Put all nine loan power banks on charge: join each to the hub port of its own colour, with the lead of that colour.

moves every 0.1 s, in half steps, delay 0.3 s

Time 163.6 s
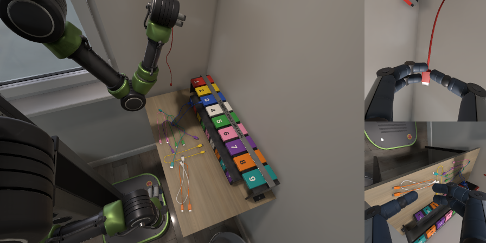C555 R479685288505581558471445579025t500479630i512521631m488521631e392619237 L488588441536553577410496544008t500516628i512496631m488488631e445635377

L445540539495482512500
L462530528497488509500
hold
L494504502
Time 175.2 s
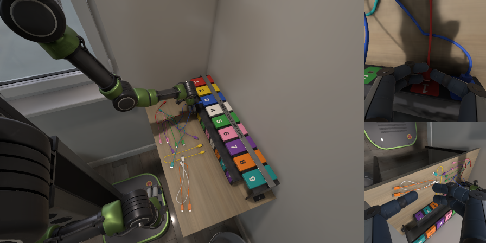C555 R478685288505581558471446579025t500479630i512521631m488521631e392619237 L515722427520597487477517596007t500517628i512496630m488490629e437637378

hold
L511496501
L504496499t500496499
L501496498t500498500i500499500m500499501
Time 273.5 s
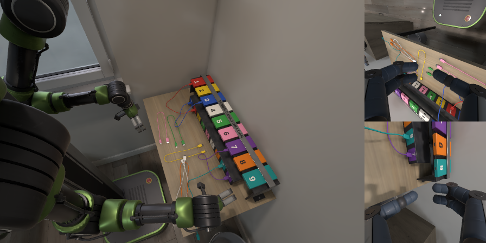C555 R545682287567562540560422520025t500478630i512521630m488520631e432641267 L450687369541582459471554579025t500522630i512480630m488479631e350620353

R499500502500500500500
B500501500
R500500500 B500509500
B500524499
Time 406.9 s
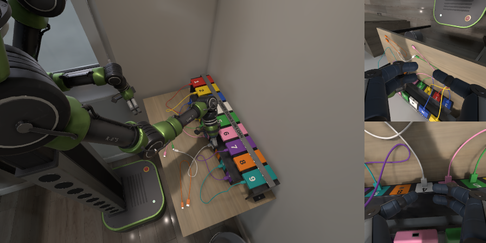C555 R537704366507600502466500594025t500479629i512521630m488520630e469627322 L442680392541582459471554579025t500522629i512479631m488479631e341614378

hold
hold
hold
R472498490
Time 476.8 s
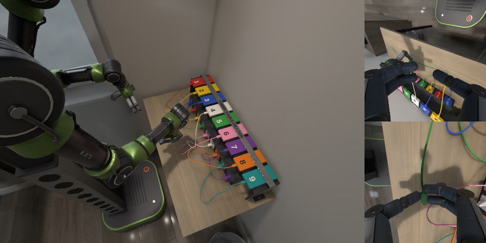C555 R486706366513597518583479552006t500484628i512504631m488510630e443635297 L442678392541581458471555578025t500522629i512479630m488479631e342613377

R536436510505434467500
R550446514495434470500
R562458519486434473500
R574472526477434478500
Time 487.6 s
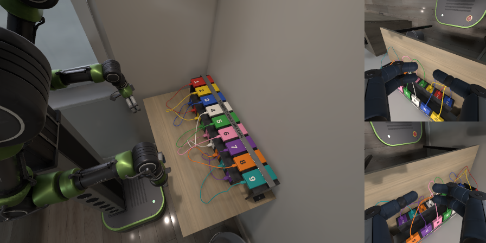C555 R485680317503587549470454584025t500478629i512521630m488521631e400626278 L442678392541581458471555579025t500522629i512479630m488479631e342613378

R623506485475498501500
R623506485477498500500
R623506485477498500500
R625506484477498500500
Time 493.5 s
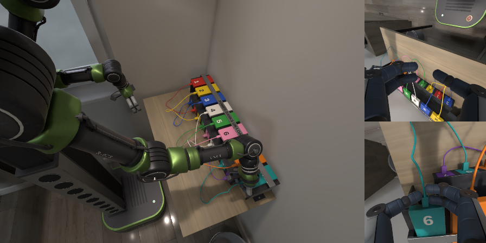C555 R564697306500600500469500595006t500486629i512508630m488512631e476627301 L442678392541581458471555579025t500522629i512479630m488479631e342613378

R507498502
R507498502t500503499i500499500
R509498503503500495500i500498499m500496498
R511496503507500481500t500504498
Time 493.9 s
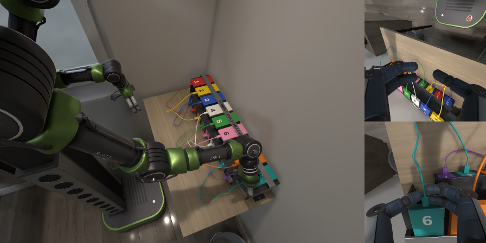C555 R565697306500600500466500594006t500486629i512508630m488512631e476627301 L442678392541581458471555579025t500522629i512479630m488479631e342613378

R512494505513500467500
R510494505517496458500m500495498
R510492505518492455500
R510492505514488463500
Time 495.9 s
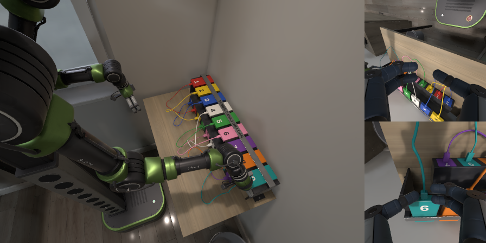C555 R567696307532593515458500591022t500480630i512519630m488519630e458633295 L442678392541581458471555578025t500522629i512479630m488479631e342613377

R498472501490508524500t500499500i500501500m500501500
R498458499484512538500
R498454499482514545500t500499500m500501500
R498464501485510534500
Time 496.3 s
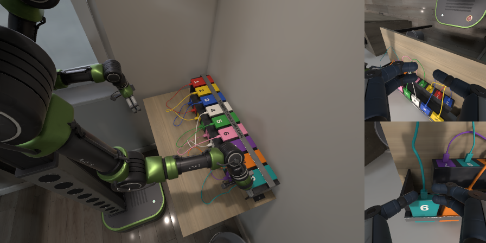C555 R566694307527596512460500591023t500479629i512519631m488519630e461632296 L442678392541581458471555579025t500522629i512479630m488479631e342613378

R498480501493506519500
hold
R496496499
hold
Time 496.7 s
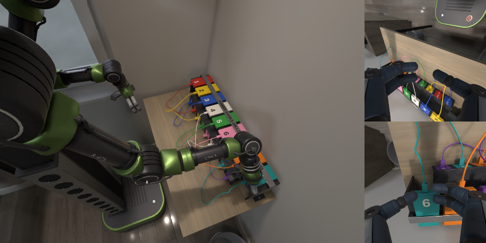C555 R566688307507600502466500594025t500478629i512520631m488520631e472628300 L442679392541581458471555578025t500522629i512479630m488479631e342613377

R492498500
R466496504506500500500
R432494510513500500500
R398490513517502501500
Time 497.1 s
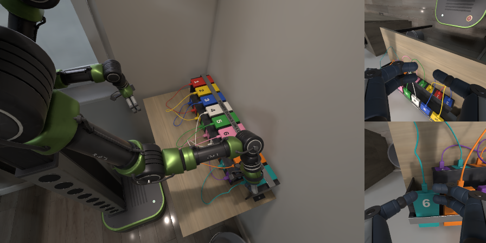C555 R565687307506600502466500594025t500478629i512520631m488520631e473628300 L442678392541581458471555579025t500522629i512479630m488479631e342613377

R378486517519502501500
R370486518521502502500
R370486519523502501500
R372488519524502503500
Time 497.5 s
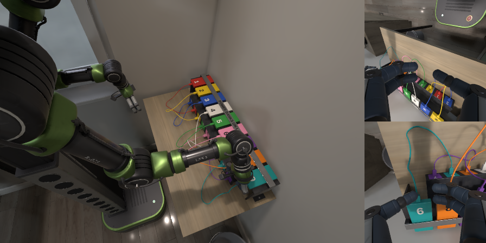C555 R551686309506599511467492594025t500478629i512520631m488520631e458633296 L442678392541581458471555579025t500522629i512479630m488479631e342613377

R372488519524502503500
R370488519524500503500
R370488519523502501500
R370488518523502501500
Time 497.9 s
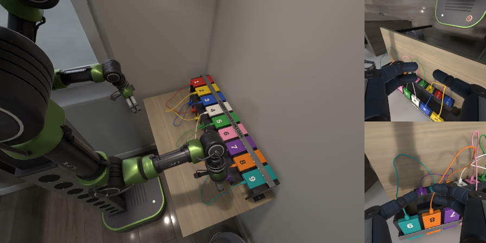C555 R528684313506597525468478592025t500478629i512520631m488520631e437635290 L442678392541581458471555579025t500522629i512479630m488479631e342613377

R370488518523502501500
R370488518524500503500
R372488519524500503500
R372490517523502501500
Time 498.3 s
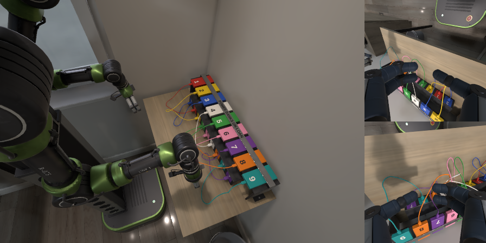C555 R505682317506592538469466589025t500478629i512520631m488520631e416632283 L442678392541581458471555579025t500522629i512479630m488479631e342613377

R374490512523502501500
R382492502521502502500
R398494493520502503500
R433498491513500500500
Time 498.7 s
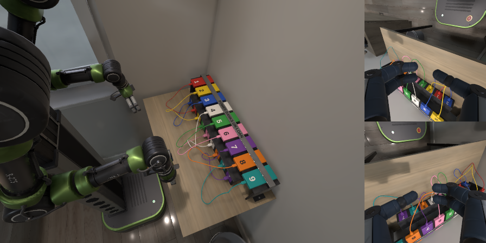C555 R482680320505586550470453583025t500478629i512520631m488520631e395623271 L442678392541581458471555579025t500522629i512479630m488479631e342613377

R469500494506500500500
R494500500
hold
hold
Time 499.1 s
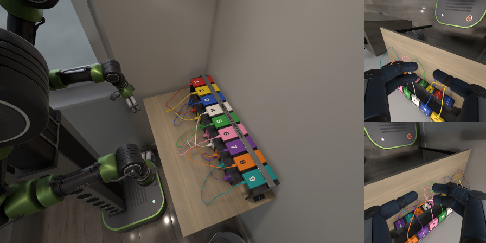C555 R468679319505582558471446579025t500478629i512520631m488520631e383613265 L442678392541581458471555579025t500522629i512479630m488479631e342613377

hold
hold
hold
R502502499
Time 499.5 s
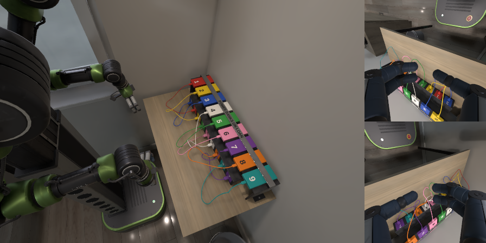C555 R468679319505582558471446579025t500478629i512520631m488520631e383613265 L442678392541581458471555579025t500522629i512479630m488479631e342613378

hold
hold
hold
hold
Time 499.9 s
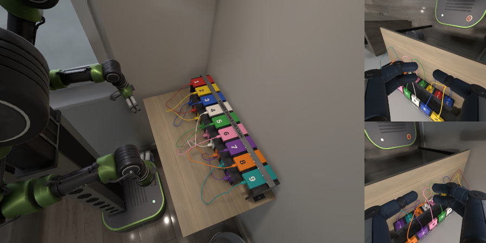C555 R468679319505582558471446579025t500478629i512520631m488520631e383613266 L442678392541581458471555579025t500522629i512479630m488479631e342613378

hold
hold
hold
hold
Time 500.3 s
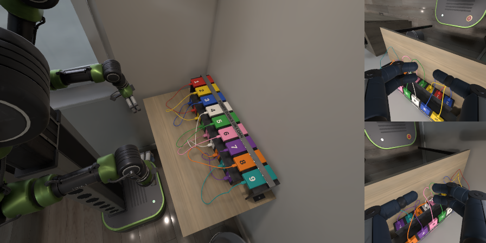C555 R468679319505582558471446579025t500478629i512520631m488520631e383613266 L442678392541581458471555579025t500522629i512479630m488479631e342613378

hold
hold
hold
hold
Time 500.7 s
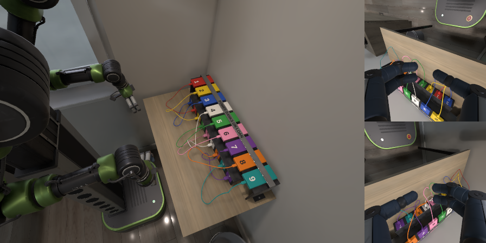C555 R468679319505582558471446579025t500478629i512520631m488520631e383613266 L442678392541581458471555579025t500522629i512479630m488479631e342613378

done
